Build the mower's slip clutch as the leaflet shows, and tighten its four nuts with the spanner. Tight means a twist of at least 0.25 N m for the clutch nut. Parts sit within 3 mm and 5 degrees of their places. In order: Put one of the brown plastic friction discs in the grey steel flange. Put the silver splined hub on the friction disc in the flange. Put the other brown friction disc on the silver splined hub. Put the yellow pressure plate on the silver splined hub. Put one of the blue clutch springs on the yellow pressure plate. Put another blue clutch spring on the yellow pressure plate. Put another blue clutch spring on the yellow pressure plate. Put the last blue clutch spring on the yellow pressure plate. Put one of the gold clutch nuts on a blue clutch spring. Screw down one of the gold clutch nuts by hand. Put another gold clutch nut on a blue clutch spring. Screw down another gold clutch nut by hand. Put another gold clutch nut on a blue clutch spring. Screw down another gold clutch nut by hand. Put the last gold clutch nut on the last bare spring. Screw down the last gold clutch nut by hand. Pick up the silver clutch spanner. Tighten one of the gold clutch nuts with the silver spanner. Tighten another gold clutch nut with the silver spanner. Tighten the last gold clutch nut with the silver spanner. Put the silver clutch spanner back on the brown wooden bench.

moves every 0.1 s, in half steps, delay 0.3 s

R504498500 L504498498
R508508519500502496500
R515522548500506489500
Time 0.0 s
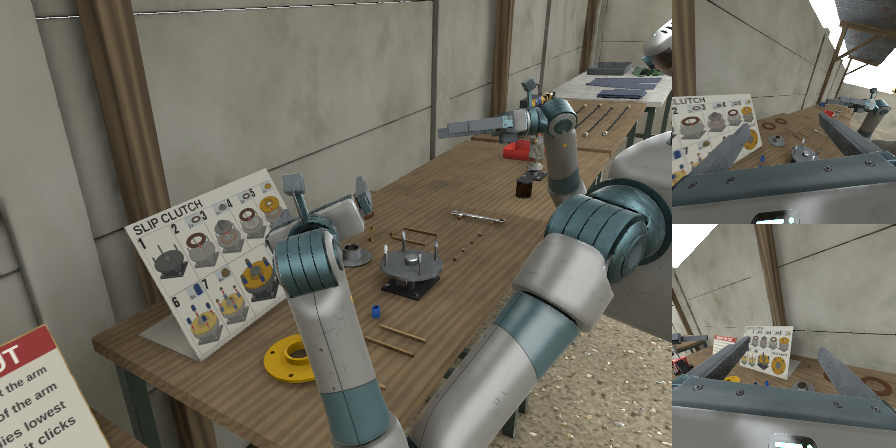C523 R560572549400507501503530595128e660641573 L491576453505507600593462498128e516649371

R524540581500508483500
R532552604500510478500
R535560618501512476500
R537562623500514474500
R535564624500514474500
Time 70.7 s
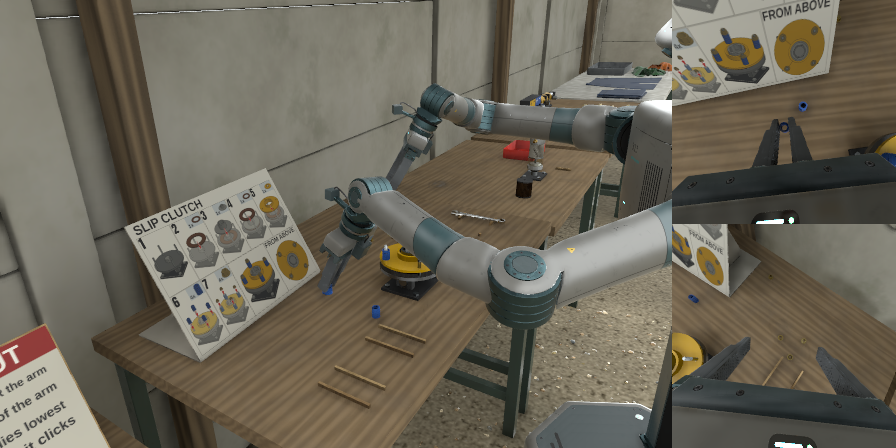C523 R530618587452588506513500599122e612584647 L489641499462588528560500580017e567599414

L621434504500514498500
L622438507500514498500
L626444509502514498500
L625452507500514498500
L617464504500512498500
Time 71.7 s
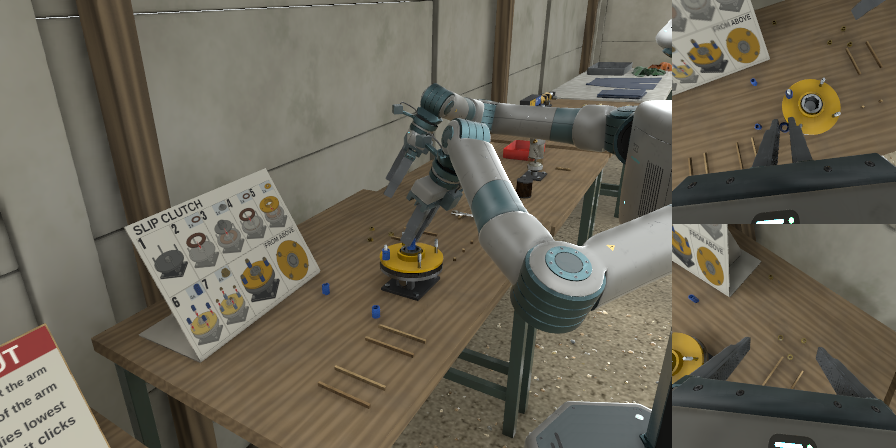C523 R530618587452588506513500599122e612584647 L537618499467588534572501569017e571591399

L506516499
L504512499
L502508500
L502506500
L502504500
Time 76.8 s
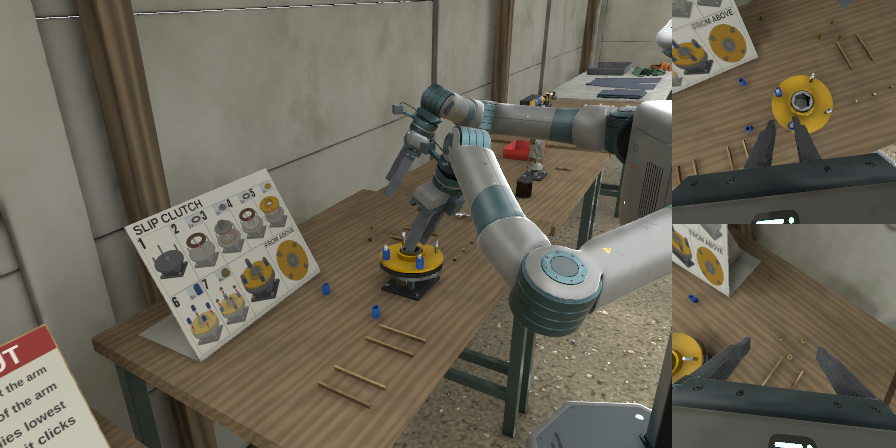C523 R530618587452588506513500599122e612584647 L534623499471589535576500565031e572594398

L427590457498512500500
L436580472498510500500
L448558483498506500500
L470532491
hold
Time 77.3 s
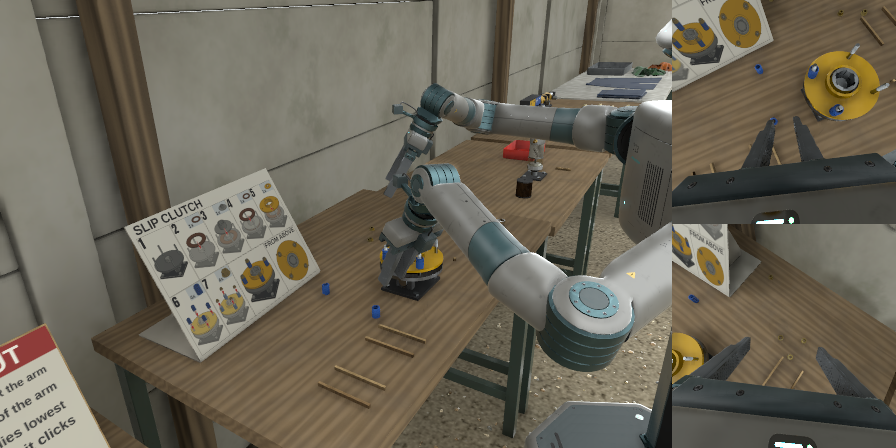C523 R530618587452588506513500599122e612584647 L519639487474589537581499558035e577602391

hold
hold
hold
hold
L496518509
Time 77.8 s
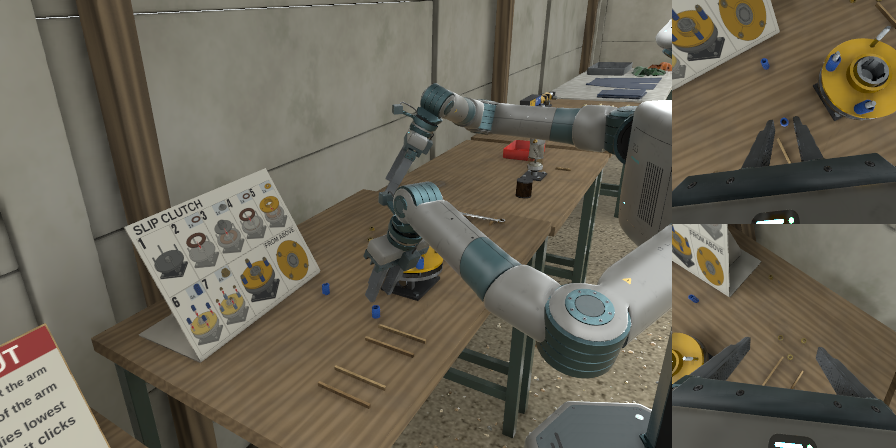C523 R530618587452588506513500599122e612584647 L515643485475590536582500557035e577604392

L489538516
L487548517
L490544512
L497536505
L502530502
L502518498
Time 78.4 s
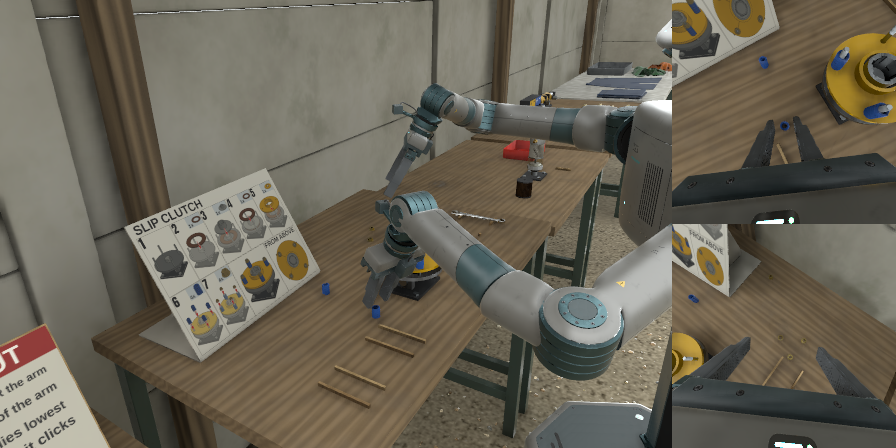C523 R530618587452588506513500599122e612584647 L513650488475590536582500557035e577607395

hold
hold
L502500500
hold
L502498500500500500465
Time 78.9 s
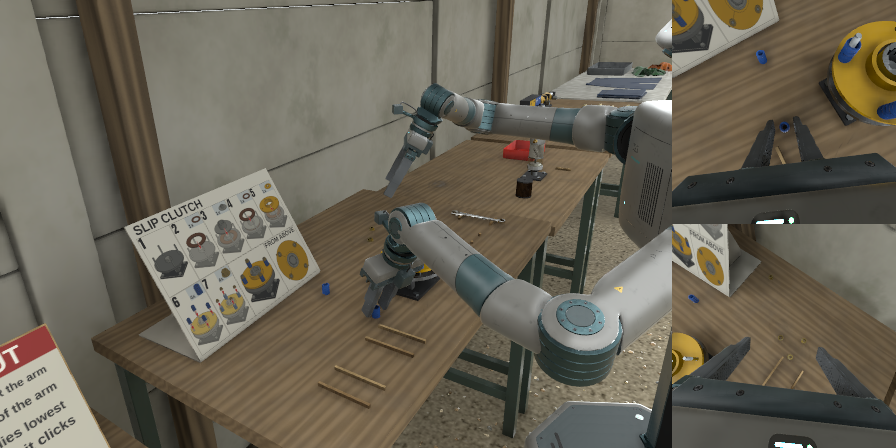C523 R530618587452588506513500599122e612584647 L513654488475590536582500557035e577609395

hold
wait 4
L502468500500498500500
L503438504500494500500
L507410513500490500500e480452512
L515400526500488500500
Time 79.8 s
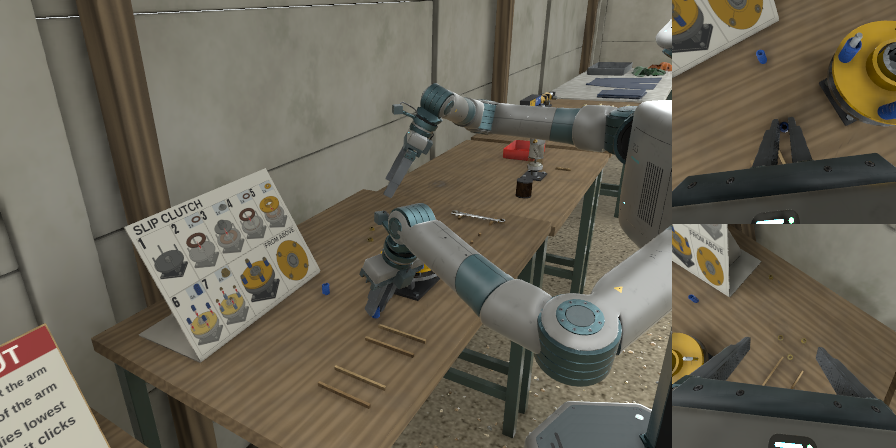C523 R530618587452588506513500599122e612584647 L513654488475590536582500557017e577609395

L523396547500486500500
L532396563500486500500
L539398576500486500500
L544404581500484500500
L549414588500482500500
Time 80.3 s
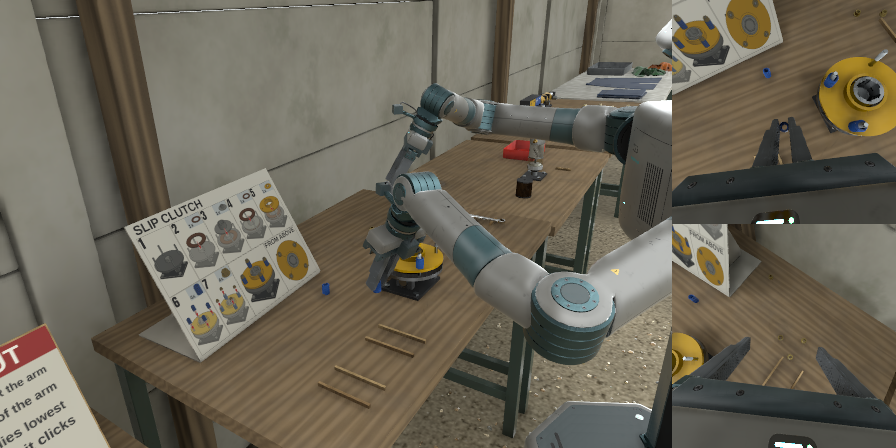C523 R530618587452588506513500599122e612584647 L515635493472590534577500564017e572598400

L556428593500482500500
L564448600500480500500
L568470603500480500500
L565496594500480500500
L556514579500482500500
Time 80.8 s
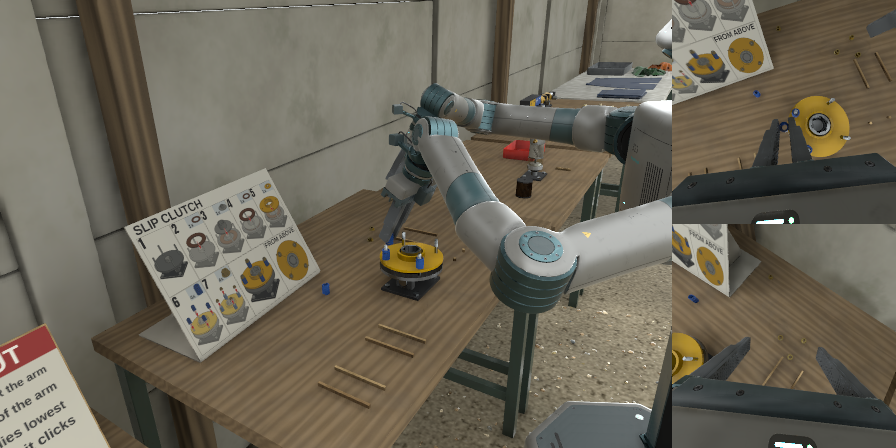C523 R530618587452588506513500599122e612584647 L525617512468590530568500573017e564588417

L541522555
L527524534502494500500
L515524515
L507524505
L504518499
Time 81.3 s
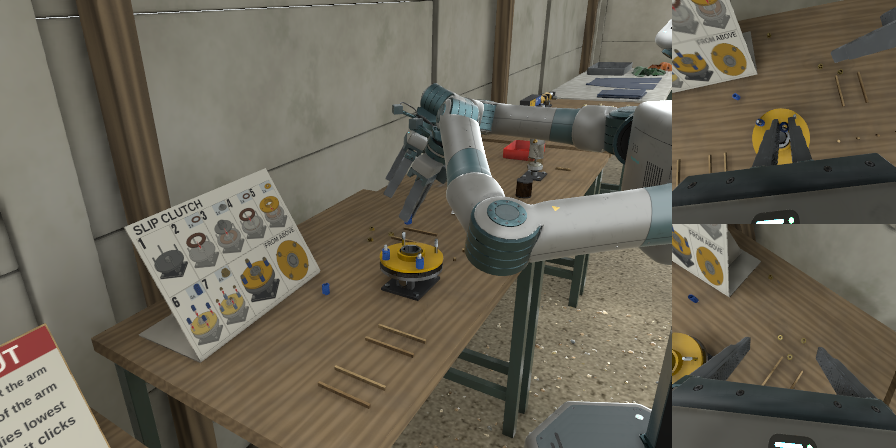C523 R530618587452588506513500599122e612584647 L536618530464590525558500581017e561587433

L502512498
L502508498
L502506498
hold
hold
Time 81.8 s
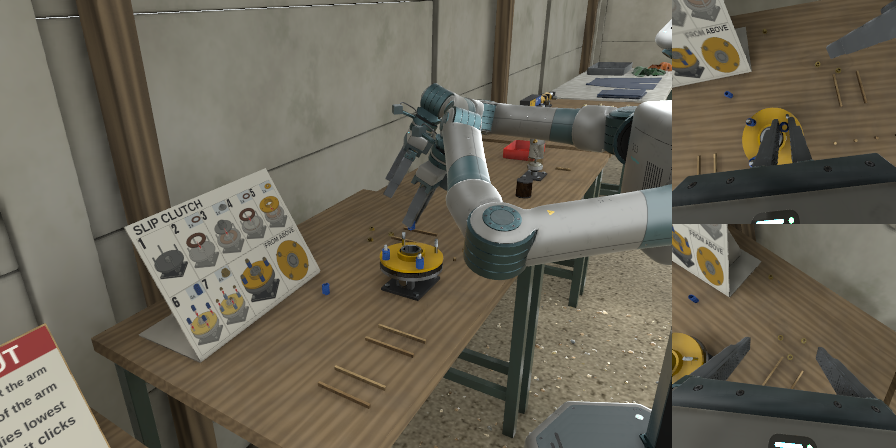C523 R530618587452588506513500599122e612584647 L538622531464590526558500581017e561590433

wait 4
L501498496
hold
hold
hold
L495498507
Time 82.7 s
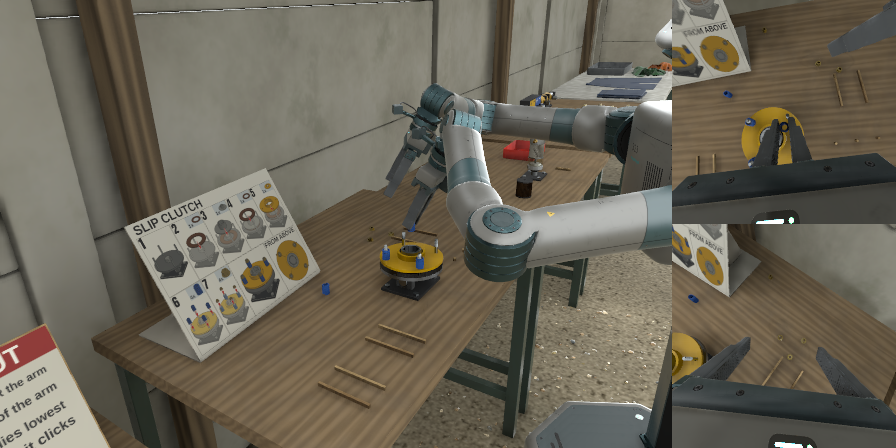C523 R530618587452588506513500599122e612584647 L537623531464590526558500581017e561590433

L489498516
L484498523
L484498525
L488498521
L490500514
L495508505
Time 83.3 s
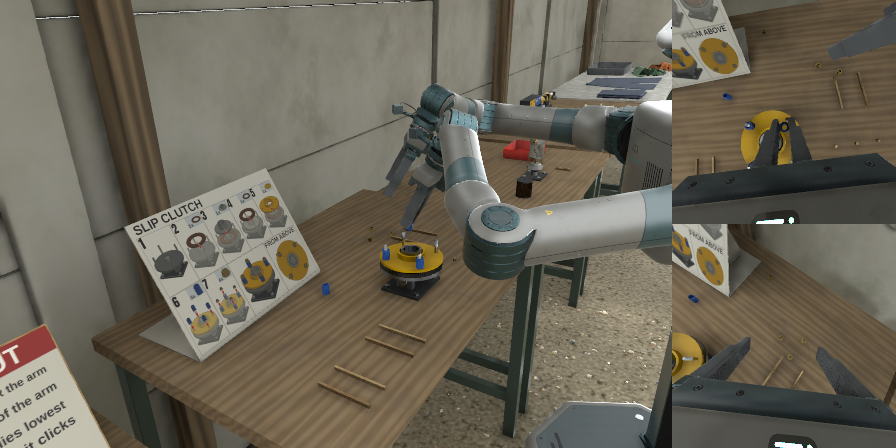C523 R530618587452588506513500599122e612584647 L535623534464590526558500581017e561590437

L498516500
L502526500
L502534498
L502540498
L502540498
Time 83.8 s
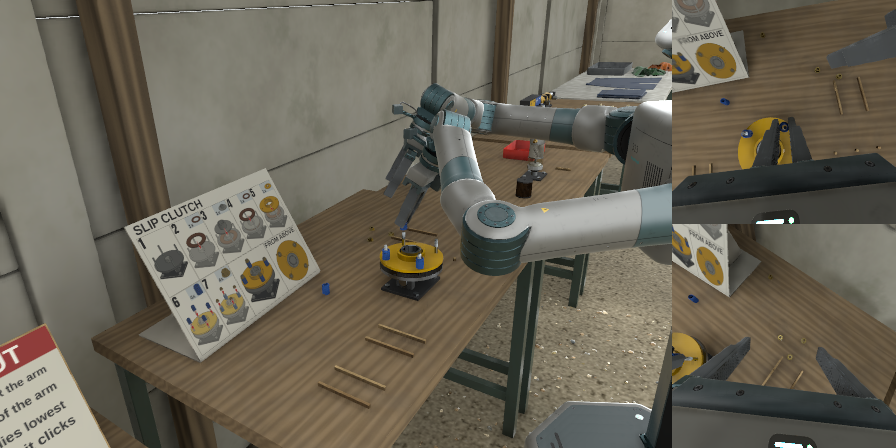C523 R530618587452588506513500599122e612584647 L533625536464590526558500581017e561591438

L502532498
L504522497
L504514497
L502506498
hold
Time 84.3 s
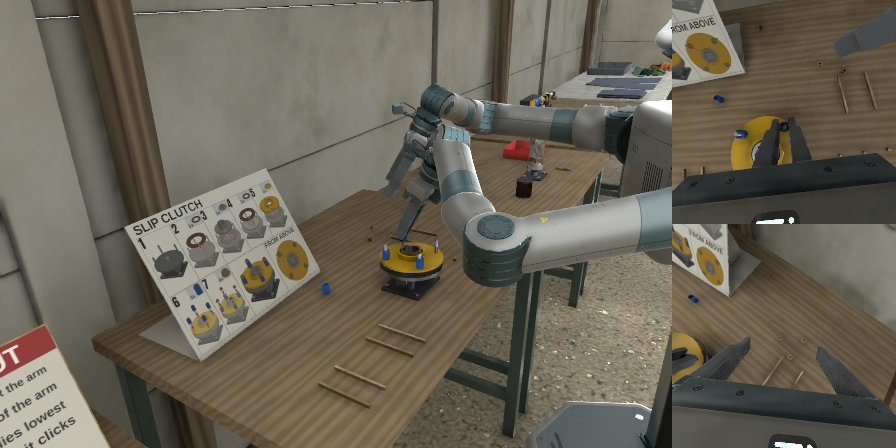C523 R530618587452588506513500599122e612584647 L533633536464590526558500581017e561596437

L502500498
hold
hold
hold
L502498498500498500511
hold
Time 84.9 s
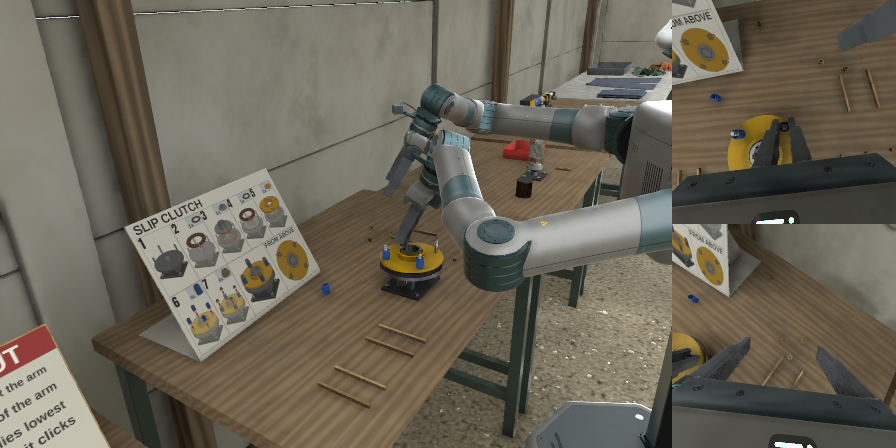C523 R530618587452588506513500599122e612584647 L534635536464590526558500581017e562597437

hold
hold
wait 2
L502468498500496500500
L499440496500488500500
L486422492500482502500
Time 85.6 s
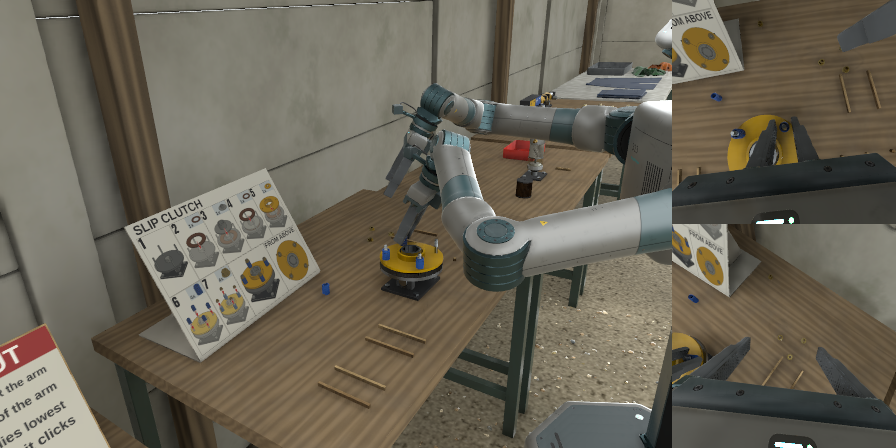C523 R530618587452588506513500599122e612584647 L533635536464590526557500582028e561597437

L470430483500480502503
L437456469500478502500
L406484455500474500500
L388516448500466502500
L386540448500458502503
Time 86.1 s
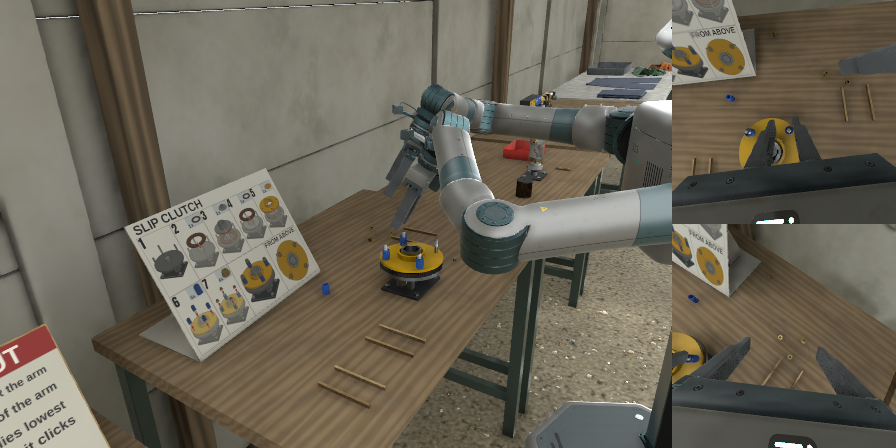C523 R530618587452588506513500599122e612584647 L529622534461589521548500588031e560589439

L393560449501454504500
L397568450501452504500
L401570450501454504500
L407568448501454504500
L422558454499460504500
